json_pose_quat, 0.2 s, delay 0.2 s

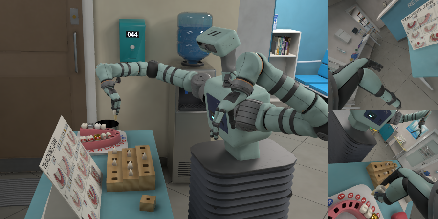R 505 -286 185, 0 0 -100, -26 96 0, 10, tips 13 23 104, 13 53 105, 5 38 53. L 318 448 360, 0 -1 -100, -86 -50 0, 81, tips 13 10 103, 18 -89 104, 3 -90 105. Base. Camera 770 1309 736, -29 -90 -32, -96 29 3
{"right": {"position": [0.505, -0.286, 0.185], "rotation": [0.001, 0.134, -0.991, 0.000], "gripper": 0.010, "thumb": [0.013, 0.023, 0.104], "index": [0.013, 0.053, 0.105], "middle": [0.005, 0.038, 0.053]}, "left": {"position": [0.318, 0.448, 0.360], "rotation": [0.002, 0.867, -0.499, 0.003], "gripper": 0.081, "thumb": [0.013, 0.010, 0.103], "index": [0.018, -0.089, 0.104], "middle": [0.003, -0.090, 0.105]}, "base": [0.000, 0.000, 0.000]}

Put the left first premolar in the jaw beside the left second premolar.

{"right": {"position": [0.522, -0.383, 0.158], "rotation": [0.002, -0.205, -0.979, -0.002], "gripper": 0.000, "thumb": [0.014, 0.037, 0.100], "index": [0.015, 0.038, 0.101]}, "left": {"position": [0.318, 0.447, 0.361]}}
